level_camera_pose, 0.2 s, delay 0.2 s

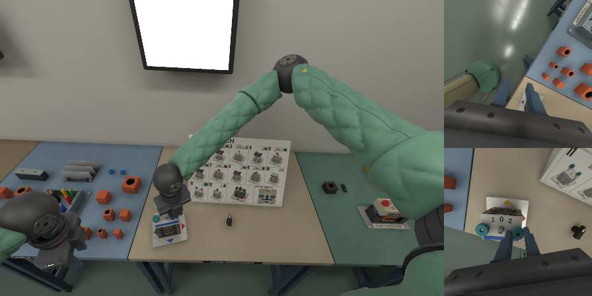R -133 685 369, 0 100 1, 84 0 54, 23. L -341 579 190, 0 100 0, -25 0 97, 33. Base. Camera 1681, 4 69 73, 100 -5 0
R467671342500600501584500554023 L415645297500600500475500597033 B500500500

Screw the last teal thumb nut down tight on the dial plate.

R466671342500600500594500466019
